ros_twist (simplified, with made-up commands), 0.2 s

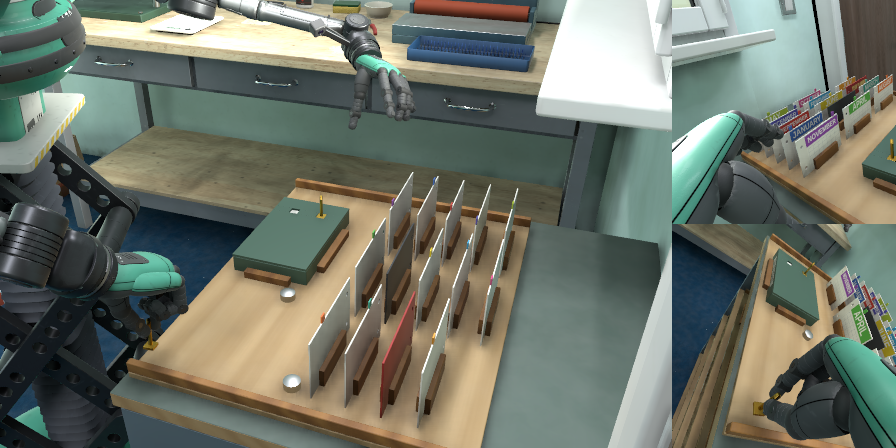R 256 -357 72, 5 7 -100, 62 78 8, 0, tips 22 40 124, 21 57 127, 6 43 74, -10 40 67, -21 39 61. L 573 128 137, -14 -61 -78, -55 71 -45, 96, tips 15 12 123, 21 -106 124, 4 -106 125, -13 -107 122, -28 -104 102. Base. Camera 446 -974 580, 5 86 -52, 100 -6 0

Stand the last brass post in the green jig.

right_twist: {linear: {x: 0.095, y: 0.173, z: 0.078}, angular: {x: 0.01, y: 0.01, z: -0.10}}
right_gripper: {position: 0.000}
right_thumb: {thumb_x: 0.000, thumb_y: 0.000, thumb_z: 0.000}
right_index: {index_x: 0.000, index_y: 0.000, index_z: 0.000}
right_middle: {middle_x: 0.000, middle_y: 0.000, middle_z: 0.000}
right_ring: {ring_x: 0.000, ring_y: 0.000, ring_z: 0.000}
right_little: {little_x: 0.000, little_y: 0.000, little_z: 0.000}
left_twist: {linear: {x: 0.000, y: 0.000, z: 0.000}, angular: {x: 0.00, y: 0.00, z: 0.00}}
left_gripper: {position: 0.096}
left_thumb: {thumb_x: 0.000, thumb_y: 0.000, thumb_z: 0.000}
left_index: {index_x: 0.000, index_y: 0.000, index_z: 0.000}
left_middle: {middle_x: 0.000, middle_y: 0.000, middle_z: 0.000}
left_ring: {ring_x: 0.000, ring_y: 0.000, ring_z: 0.000}
left_little: {little_x: 0.000, little_y: 0.000, little_z: 0.000}
cmd_vel: {linear: {x: 0.000, y: 0.000}, angular: {z: 0.00}}
